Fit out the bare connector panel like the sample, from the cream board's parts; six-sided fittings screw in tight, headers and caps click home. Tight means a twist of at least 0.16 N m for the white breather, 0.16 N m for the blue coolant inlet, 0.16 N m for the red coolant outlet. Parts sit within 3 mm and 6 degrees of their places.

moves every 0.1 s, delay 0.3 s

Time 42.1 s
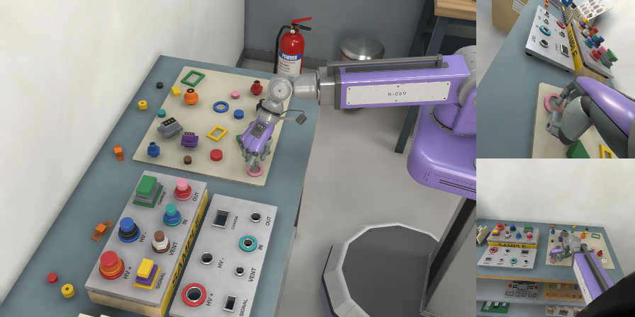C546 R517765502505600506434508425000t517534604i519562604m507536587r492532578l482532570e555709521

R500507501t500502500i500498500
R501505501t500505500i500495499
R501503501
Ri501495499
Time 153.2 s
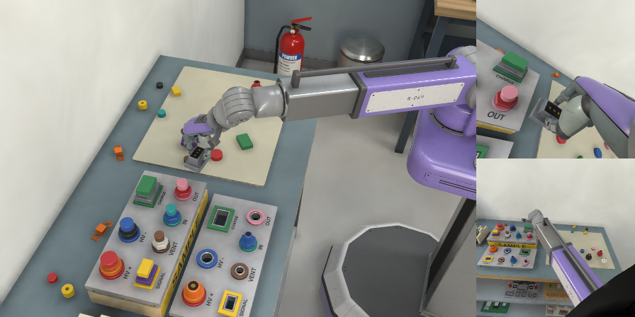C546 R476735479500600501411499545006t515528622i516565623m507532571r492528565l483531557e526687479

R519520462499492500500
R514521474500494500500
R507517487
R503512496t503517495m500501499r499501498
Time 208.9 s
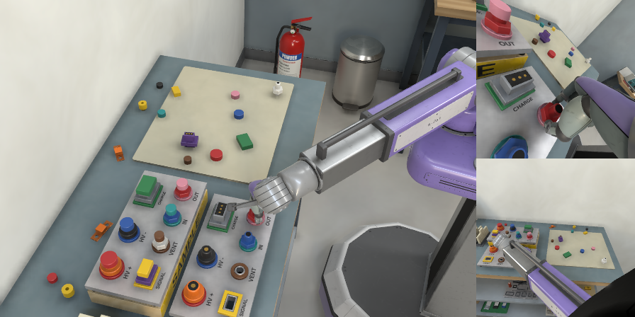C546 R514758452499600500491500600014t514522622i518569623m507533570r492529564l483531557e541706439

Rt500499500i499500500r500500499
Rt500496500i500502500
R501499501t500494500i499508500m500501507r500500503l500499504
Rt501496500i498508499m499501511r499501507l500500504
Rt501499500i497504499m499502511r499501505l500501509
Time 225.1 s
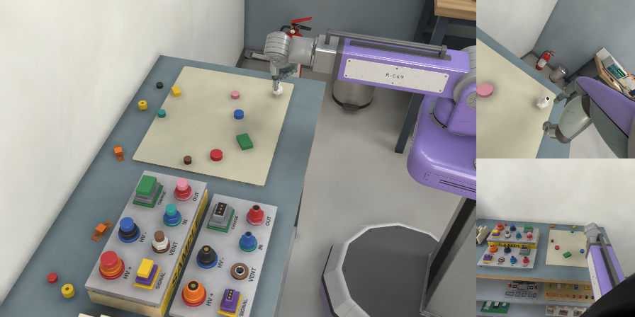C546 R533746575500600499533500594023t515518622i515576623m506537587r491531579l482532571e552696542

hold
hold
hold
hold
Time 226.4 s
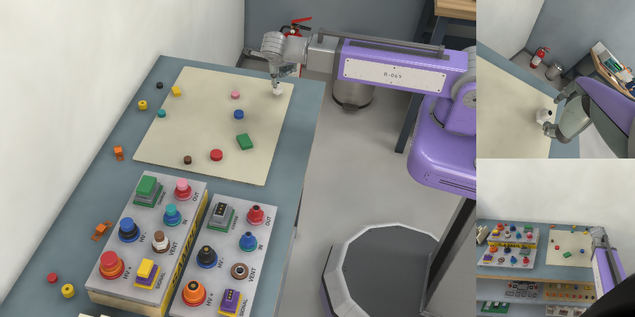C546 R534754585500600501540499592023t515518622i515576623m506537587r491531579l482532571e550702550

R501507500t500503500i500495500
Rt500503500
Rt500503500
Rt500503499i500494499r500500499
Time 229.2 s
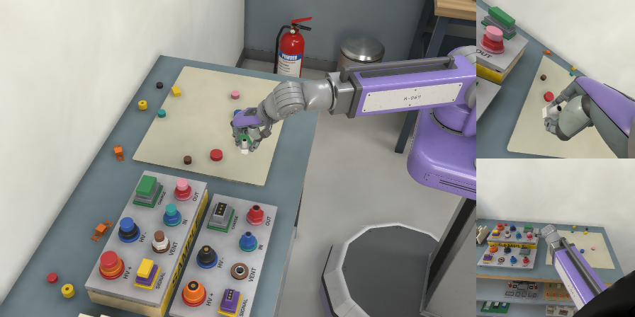C546 R505742494501600501411500545009t515526621i516567623m507533570r492529564l483531557e556692490

R495500437498469500500t503521493
R497501438498470500500
R498502440499470500500
R499503441499470500500
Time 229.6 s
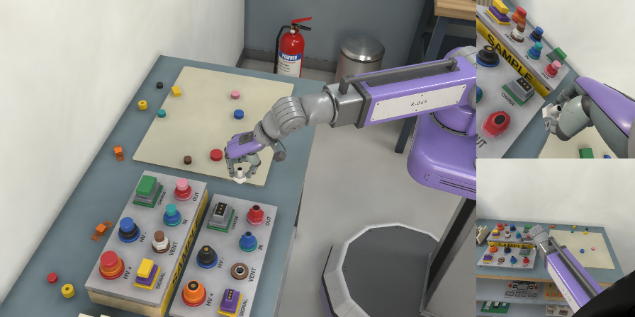C546 R502741463500600501400500498009t515526621i516567623m507533570r492529564l483531557e552692475

R499504442498469500500
R500506444498470500500
R501508450499472500500
R502510457499475500500
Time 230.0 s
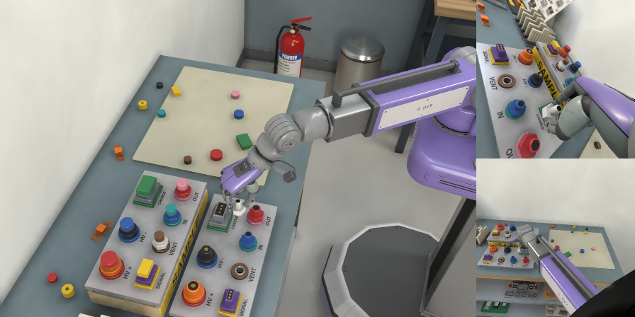C546 R501742442500600502408501461009t516526621i516567623m507533570r492529564l483531557e548693466

R502513465498479499500
R501514473498484499500
R501513485499491500500
R501511494499496500500t503522493
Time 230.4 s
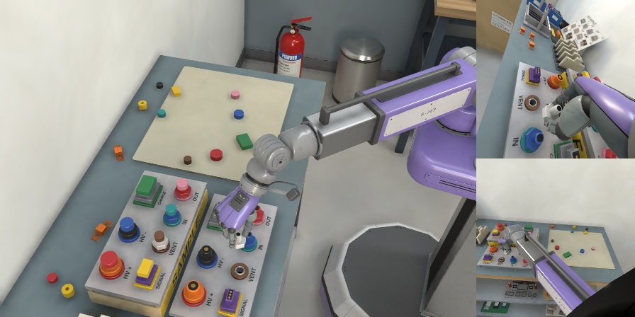C546 R502746420500600501430501428009t516526621i516567623m507533570r492529564l483531557e541695454

R501505499
hold
hold
R500500501
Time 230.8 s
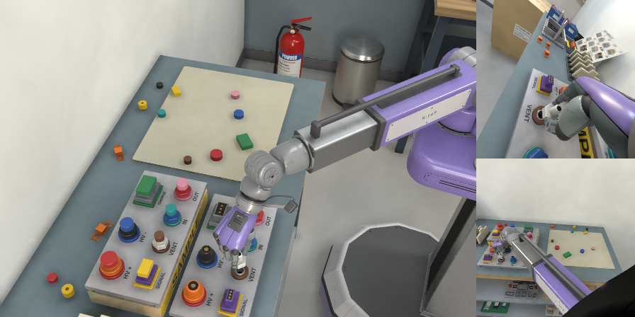C546 R502751412500600500442500418009t516526622i516567623m507533570r492529564l483531557e537700450

R501502500500500501500
R502503500
R503504500500500502500
R502503500
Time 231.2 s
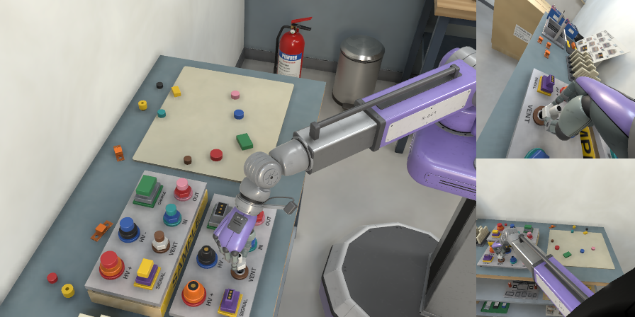C546 R502752412500600500442500418009t516526622i516567623m507533570r492529564l483531557e537701450

R501502500
R501501500
R501501501
R501502501
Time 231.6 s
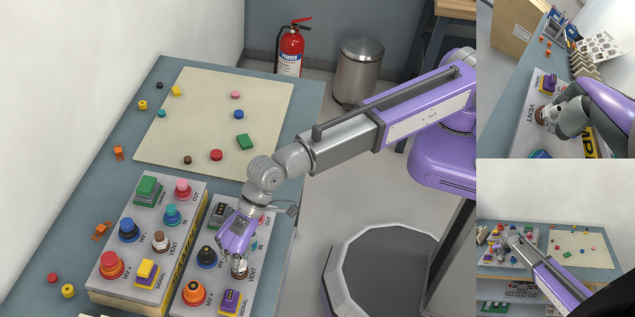C546 R503754412498600500442499418009t516526622i516567623m507533570r492529564l483531557e538703449

R501503501
R501504500
R501504501
R500502501
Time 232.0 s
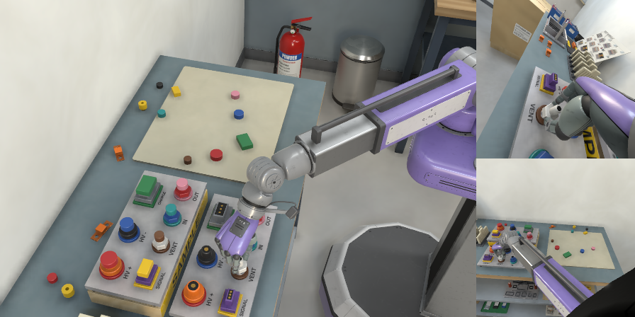C546 R503755412498600500442499418009t516526622i516567623m507533570r492529564l483531557e538704449

hold
hold
R501501501500516500500
R501501502501534500500
R501501502501546500500
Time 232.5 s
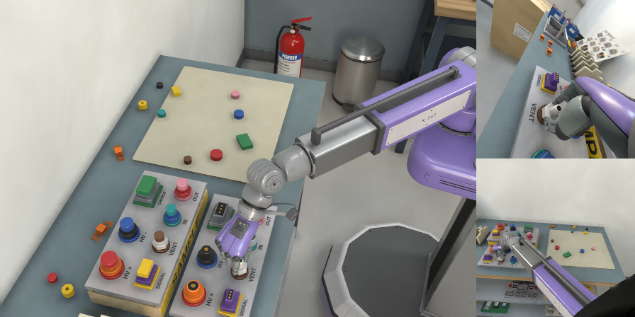C546 R503756412498600500442499418009t516526622i517567623m507533570r492529564l483531557e538705449

R501501501501552500500
R501501502500555501500
R501501502501556501500t504521493
R501501501501556501500
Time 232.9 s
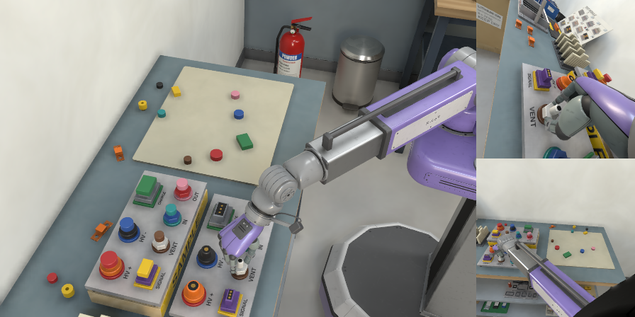C546 R503757412499600501416500446009t516526622i517567623m507533570r492529564l483531557e546705444

R501501501501557500500
R501501501501556500500
R501501501501555500500
R501501501501556500500
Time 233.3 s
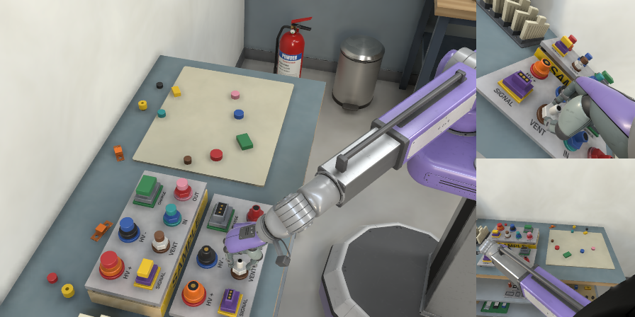C546 R503757412500600501402500522009t517526622i517567623m507533570r492529564l483531557e550705426

R501501500501555499500t502516495i501482496
R501501500501547499500t500506499i500494499
R501500500501535499500t500499500i500501500r500500501
R501500501501523499500r500500501
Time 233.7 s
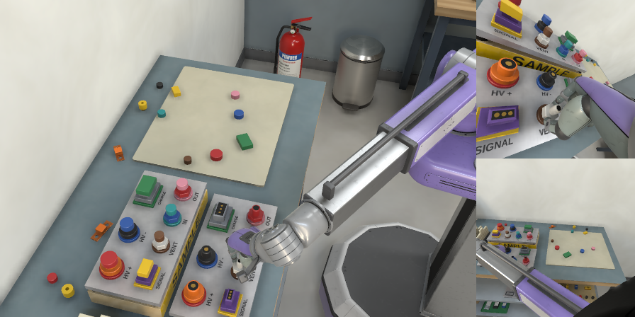C546 R503757412501600501447500585009t517526622i517567623m507533570r492529564l483531557e539705408

R500500501501513499500t500499500i501500500r500500499
Ri501500500r500500499
Rt500498500i500503500
R501499501t500494500i499508500m500500505r500500503l500500503
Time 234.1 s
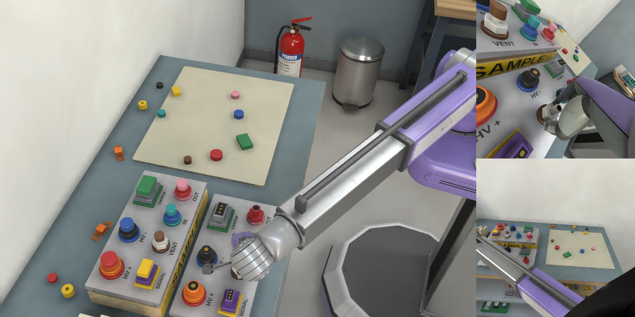C546 R504757412502600501497499600012t517524622i516569623m507533570r492529565l483531557e526705401

Rt499493500m500501510r499501507l500500504
Rt499496500i499504500m500502511r499501505l499500509
Rt499500500m499503510l500500505
R500499500499500501500i499500500m499502507r500501503l500500506
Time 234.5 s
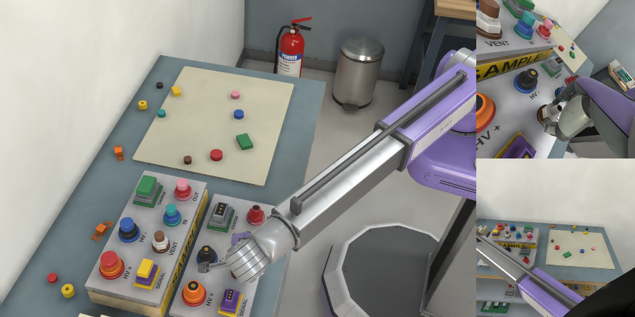C546 R504757412502600502501498600019t517520622i516574623m507533573r492529567l483531558e525706400

R500499500498496502500m500501503r500501503l500500505
R500499500498481502500m500501502r500501503
R500499501499465501500r500501503l500501502
R500499501500451500500l500501502
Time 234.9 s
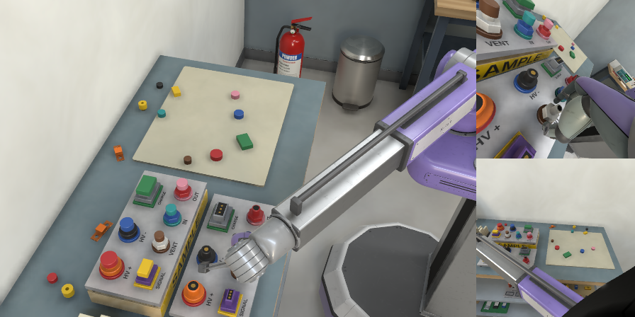C546 R503757412502600501501499600023t516518622i516577623m506535584r492530572l482531565e525705400

R500499501500442500500m500500501r499500502
R501499501500439501500l500501502
R501499501499438501500r500500501
R501499500499437501500
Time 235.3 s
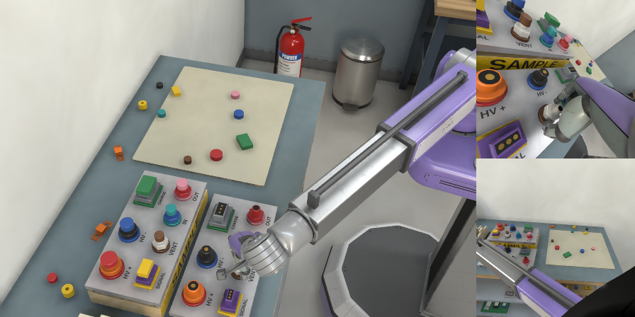C546 R503757412501600500459501591023t516518622i515577623m506536586r492531577l482531569e536705406

R501499501499438501500
R501499501499439501500
R500498501498441500500
R499498501498441500500
